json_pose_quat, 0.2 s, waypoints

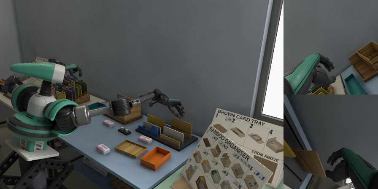R 758 -499 921, 4 -71 -70, 100 2 4, 20, tips 15 30 125, 24 64 126, 6 65 125, -10 40 66, -22 39 59. L 507 259 1088, 49 -2 -87, -87 8 -49, 19, tips 15 -30 125, 23 -63 126, 7 -64 125, -10 -41 65, -22 -39 60. Base. Camera -561 -1324 1605, 71 63 -33, 67 -75 1
{"right": {"position": [0.758, -0.499, 0.921], "rotation": [0.290, 0.652, 0.651, -0.257], "gripper": 0.020, "thumb": [0.015, 0.030, 0.125], "index": [0.024, 0.064, 0.126], "middle": [0.006, 0.065, 0.125], "ring": [-0.010, 0.040, 0.066], "little": [-0.022, 0.039, 0.059]}, "left": {"position": [0.507, 0.259, 1.088], "rotation": [0.180, -0.655, 0.712, -0.178], "gripper": 0.019, "thumb": [0.015, -0.030, 0.125], "index": [0.023, -0.063, 0.126], "middle": [0.007, -0.064, 0.125], "ring": [-0.010, -0.041, 0.065], "little": [-0.022, -0.039, 0.060]}, "base": [0.000, 0.000, 0.000]}

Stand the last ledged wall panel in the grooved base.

{"right": {"position": [0.761, -0.501, 0.914], "rotation": [0.296, 0.650, 0.651, -0.256], "middle": [0.006, 0.064, 0.125], "little": [-0.021, 0.039, 0.059]}, "left": {"position": [0.497, 0.269, 1.097], "rotation": [0.181, -0.683, 0.685, -0.176], "gripper": 0.018, "thumb": [0.014, -0.030, 0.124], "index": [0.023, -0.064, 0.125], "ring": [-0.010, -0.041, 0.066]}, "base": [0.000, 0.001, 0.001]}
